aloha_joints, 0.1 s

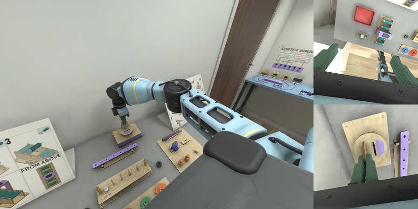R joints 104 17 -104 51 99 -80 -55, 622 -188 112, 0 0 -100, -100 5 0, 4. L joints 5 128 25 102 130 -93 24, 373 400 418, 0 0 -100, 0 -100 0, 110. Torso joints 493. Base. Head -37 35. Camera 117 -53 578, 66 -49 -57, -60 -80 0
[0.084, 2.241, 0.428, 1.774, 2.264, -1.625, 0.423, 1.00, 1.807, 0.305, -1.814, 0.888, 1.724, -1.389, -0.954, 0.03, 0.493, 0.000, 0.000, 0.000, -0.641, 0.609]

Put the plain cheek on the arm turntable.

[0.084, 2.241, 0.428, 1.774, 2.264, -1.625, 0.423, 1.00, 1.799, 0.304, -1.813, 0.885, 1.720, -1.382, -0.956, 0.00, 0.493, 0.000, 0.000, 0.000, -0.641, 0.609]
